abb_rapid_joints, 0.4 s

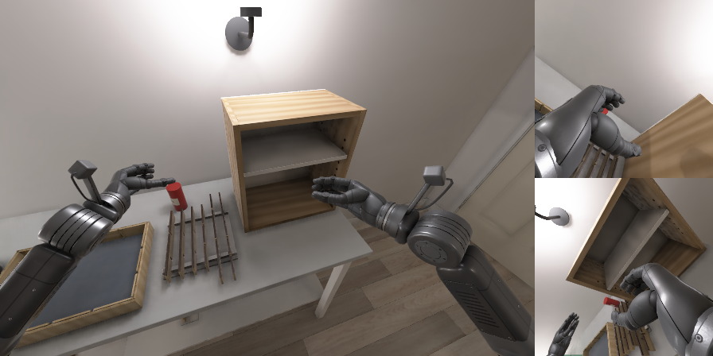R joints 14 44 -8 137 53 -49 106, 418 -113 341, 23 97 -7, 94 -24 -25, 44, tips 15 17 124, 20 76 125, 4 76 125, -13 77 122, -27 79 110. L joints 11 50 -3 132 16 -61 120, 501 299 320, 77 -56 -29, -59 -81 0, 84, tips 15 2 124, 21 -96 126, 4 -96 125, -13 -96 122, -27 -96 106. Torso joints 374. Base. Head 0 38. Camera 79 6 641, 79 0 -62, 0 -100 0
T_ROB_R: MoveAbsJ [13.9,44.0,-8.5,136.7,53.2,-48.8,106.1], vmax, fine, tool0;
T_ROB_R: g_MoveTo 43.7;
T_ROB_R: Set_thumb [15.2,17.5,124.4];
T_ROB_R: Set_index [20.5,76.4,125.3];
T_ROB_R: Set_middle [4.0,76.0,125.4];
T_ROB_R: Set_ring [-12.5,77.0,121.8];
T_ROB_R: Set_little [-27.2,78.6,109.6];
T_ROB_L: MoveAbsJ [11.1,49.7,-3.3,131.6,15.9,-60.5,119.6], vmax, fine, tool0;
T_ROB_L: g_MoveTo 83.7;
T_ROB_L: Set_thumb [14.7,2.4,124.4];
T_ROB_L: Set_index [20.8,-96.2,125.6];
T_ROB_L: Set_middle [3.5,-96.3,125.1];
T_ROB_L: Set_ring [-12.8,-96.3,121.6];
T_ROB_L: Set_little [-27.5,-96.4,106.4];
Set_torso [374.0];
Set_base [0.0,0.0,0.0];
Set_head [0.0,38.0];

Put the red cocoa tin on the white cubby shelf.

T_ROB_R: MoveAbsJ [13.7,44.2,-8.3,136.6,53.4,-48.7,106.0], vmax, fine, tool0;
T_ROB_R: Set_index [20.6,76.9,125.6];
T_ROB_R: Set_ring [-12.5,77.1,121.8];
T_ROB_R: Set_little [-27.1,78.8,109.6];
T_ROB_L: MoveAbsJ [11.2,49.6,-3.4,131.8,15.7,-60.7,119.6], vmax, fine, tool0;
T_ROB_L: g_MoveTo 83.5;
T_ROB_L: Set_thumb [14.9,1.9,124.1];
T_ROB_L: Set_middle [3.5,-96.5,125.1];
T_ROB_L: Set_ring [-12.7,-97.0,121.3];
T_ROB_L: Set_little [-27.4,-96.6,106.4];
Set_base [6.2,15.3,-0.8];
